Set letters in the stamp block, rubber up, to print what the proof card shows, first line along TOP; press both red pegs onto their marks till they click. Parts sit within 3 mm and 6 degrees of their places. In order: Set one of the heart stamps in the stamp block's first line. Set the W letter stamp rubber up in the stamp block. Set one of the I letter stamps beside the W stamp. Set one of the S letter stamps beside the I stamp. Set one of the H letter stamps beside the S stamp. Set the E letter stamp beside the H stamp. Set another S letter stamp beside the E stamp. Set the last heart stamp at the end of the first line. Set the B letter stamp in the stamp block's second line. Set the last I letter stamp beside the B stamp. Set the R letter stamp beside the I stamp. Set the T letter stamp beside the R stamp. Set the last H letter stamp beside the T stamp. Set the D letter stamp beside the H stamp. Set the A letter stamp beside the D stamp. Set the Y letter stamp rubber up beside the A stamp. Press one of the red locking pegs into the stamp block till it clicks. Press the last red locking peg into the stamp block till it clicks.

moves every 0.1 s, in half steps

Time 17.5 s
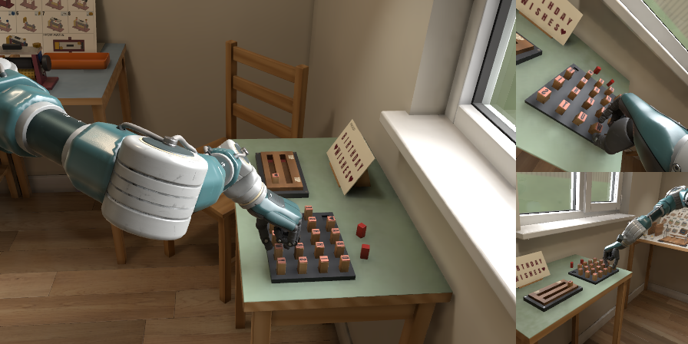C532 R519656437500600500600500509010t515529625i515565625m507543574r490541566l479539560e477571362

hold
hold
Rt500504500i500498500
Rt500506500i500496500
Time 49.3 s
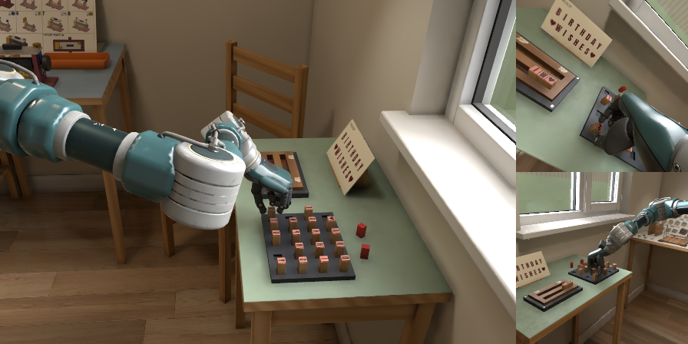C532 R516656468500600500600500508011t515529624i515565626m506543574r490540566l479540559e487586386

hold
Rt500505500i501493500
Rt500502500i501495500
Rt501504499i501494498
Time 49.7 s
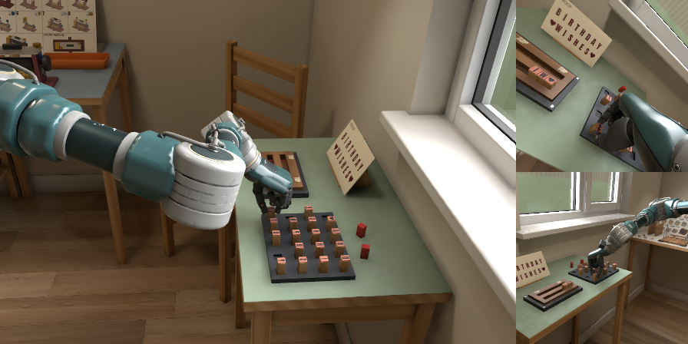C532 R516656468500600500600500508005t515532625i516560627m506543574r490540566l479540559e487586386

Rt501509497i501491496m500500497r500500497l500500498
R498492500l501500497
R498476500t501511497i502491497m500500497r500500497
R499454504m500500497r500500497l501501498
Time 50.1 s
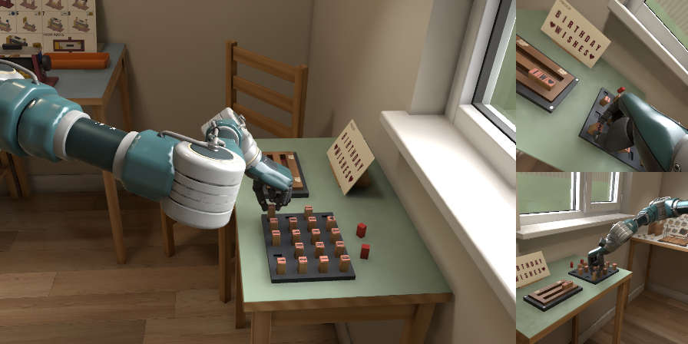C532 R516653468500600500600500508004t515533624i516559625m506544571r490540563l479540556e487585385

R498434514t500509498i501491498m500500497r500500497l500500498
R499434538m500500497r500500497l500500498
R500450571
R502472597t502509497m500500497r500501497l500501498
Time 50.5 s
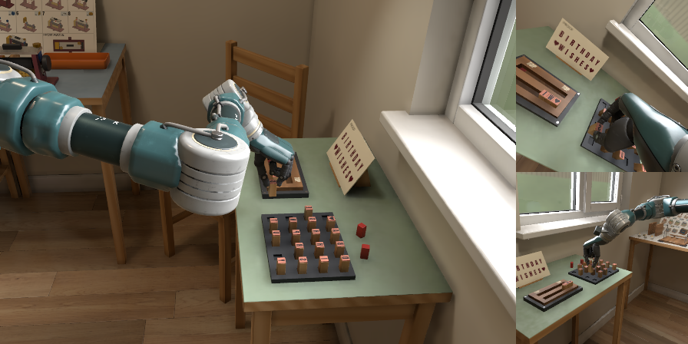C532 R517642478499600501600501508004t515533625i516559626m506544568r490540560l479540554e488583391

R504488611e517506607
R502494613
R502494613t501509498m500500497r499501498l500501498
R502498609
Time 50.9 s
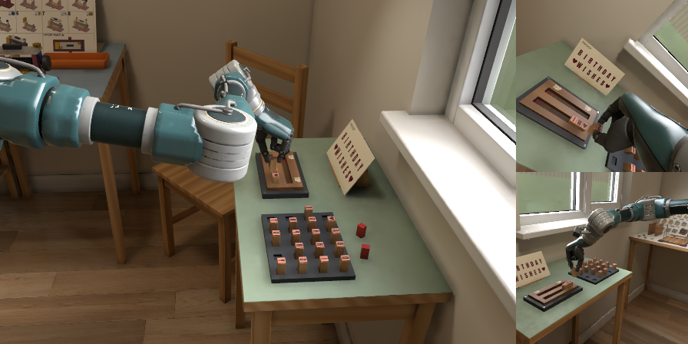C532 R518641501499600500600501508004t515533624i516559626m507544564r490541557l478541552e491585413

R502504599
R501514579m500501499r500502499
R501530548
R499538522
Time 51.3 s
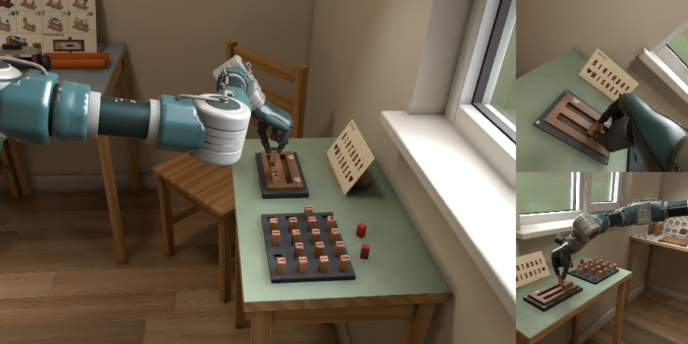C532 R518645515499600500600501508004t515533625i516559626m507545563r490543556l478542551e488588429

R498538502500500500500e495512509
R497524496
R497512496
hold
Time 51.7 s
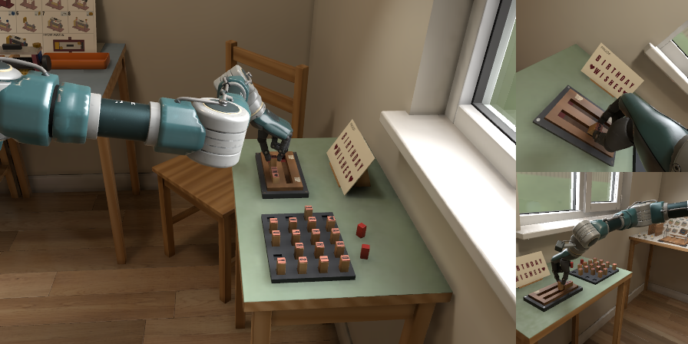C532 R518650515499600500600501508004t515533625i516559626m507545563r490543556l478542551e487589430

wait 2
R498500498
R498502498502500498500
R498504498504498497500
R498506498
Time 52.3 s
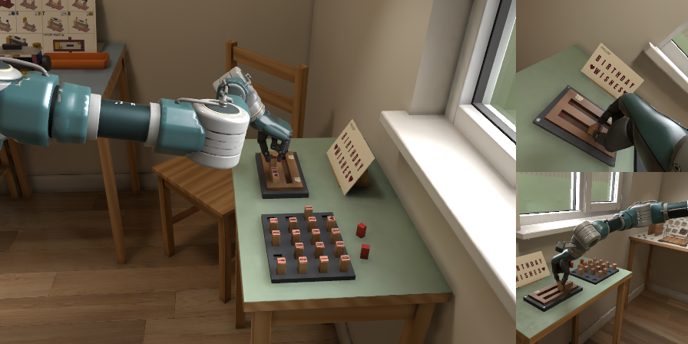C532 R518651515500600501600500509004t515533625i516559626m507545563r490543556l478542551e487590429

R498508498
R498510500
R498510500
R497508496
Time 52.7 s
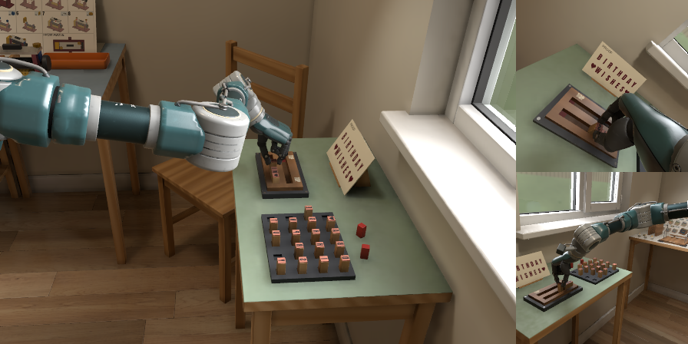C532 R519653515500600502600500509004t515533625i516559626m507545563r490543556l478542551e487591429

R497508492
R499508492
R499508494
R497508496
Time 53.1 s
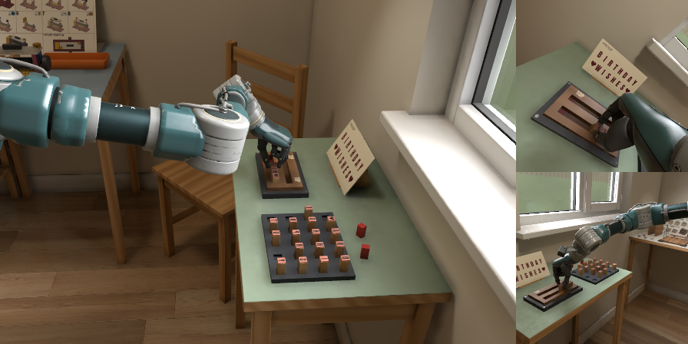C532 R519655513500600502600500509004t515533625i516559626m507545563r490543556l478542551e487592428

R498506498
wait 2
Rt500507498i501492498
Rt500503499i500497499
Rt500499500i500501500
Rt500499500
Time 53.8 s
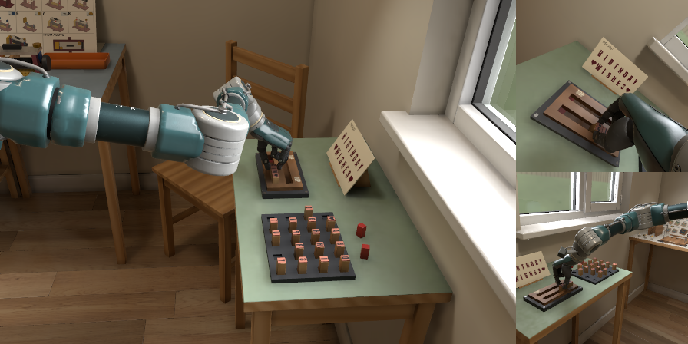C532 R519655513500600502600500509006t515532625i515560626m507545563r490543556l478542551e487592428

Rt500498500i500502500
Rt500498500i499502500
Rt500496500i499506500m500500501r500499501l500500501
Rt500497500i499504500m500499505r500498504l500499504
